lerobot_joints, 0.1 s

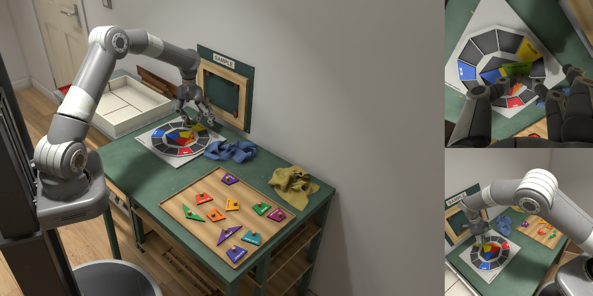R joints -50 46 -18 79 -4 68 36, 575 399 97, 1 -1 -100, 90 -43 2, 8, tips 0 -17 175, 30 94 176, 0 14 177, -30 95 176. Torso joints 722. Camera 187 -997 1009, 29 75 -60, 94 -35 2
{"j1.pos": -49.8, "j2.pos": 45.8, "j3.pos": -18.3, "j4.pos": 78.7, "j5.pos": -4.2, "j6.pos": 67.6, "j7.pos": 35.9, "grip.pos": 5, "thumb_x.pos": 0.0, "thumb_y.pos": -17.1, "thumb_z.pos": 175.2, "index_x.pos": 30.3, "index_y.pos": 94.4, "index_z.pos": 176.1, "middle_x.pos": 0.0, "middle_y.pos": 14.5, "middle_z.pos": 177.3, "ring_x.pos": -30.3, "ring_y.pos": 95.0, "ring_z.pos": 176.2, "t1.pos": 721.6}

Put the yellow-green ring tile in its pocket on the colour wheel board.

{"j1.pos": -53.6, "j2.pos": 51.5, "j3.pos": -21.1, "j4.pos": 70.8, "j5.pos": -1.9, "j6.pos": 71.2, "j7.pos": 50.8, "grip.pos": 0, "thumb_x.pos": 0.0, "thumb_y.pos": -7.8, "thumb_z.pos": 172.0, "index_x.pos": 30.3, "index_y.pos": 94.4, "index_z.pos": 176.0, "middle_x.pos": 0.0, "middle_y.pos": 0.2, "middle_z.pos": 171.3, "ring_x.pos": -30.3, "ring_y.pos": 94.9, "ring_z.pos": 176.3, "t1.pos": 721.5}
